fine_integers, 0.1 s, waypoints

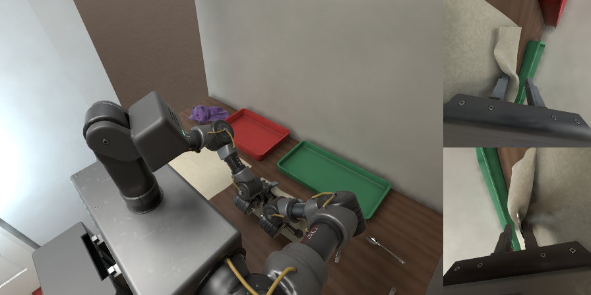R 571 -66 861, 92 1 -40, -40 0 -92, 23. L 569 65 861, 91 0 -41, 41 1 91, 35. Base. Camera 8 -310 1755, 45 58 -68, 73 -67 -9
57090,-6578,86096,-15134,14991,-9792,2273,56862,6453,86131,15064,15221,9755,3509,0,0,0

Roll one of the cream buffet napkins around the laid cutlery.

57118,-6576,86268,-15181,15064,-9762,3106,57029,6444,86462,15092,15200,9769,4319,15,-2,-2
